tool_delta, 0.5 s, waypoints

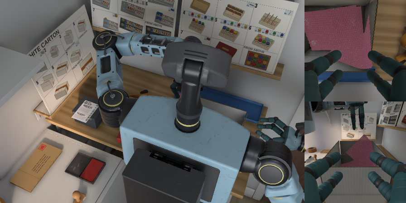R 379 891 679, -91 0 41, 41 0 91, 43, tips 19 -30 131, 19 30 131, -19 30 131, -19 -30 131. L 121 842 811, 3 100 7, -91 0 41, 40, tips 19 27 131, 19 -29 131, -19 -28 131, -19 28 131. Base. Camera 1993, -1 74 68, 100 1 0

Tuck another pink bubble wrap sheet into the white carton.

R500500500500500500501t500500500i500500500m500500500r500500500 L465542532500508500493t500497500i500504500m500503500r500497500 B500500500
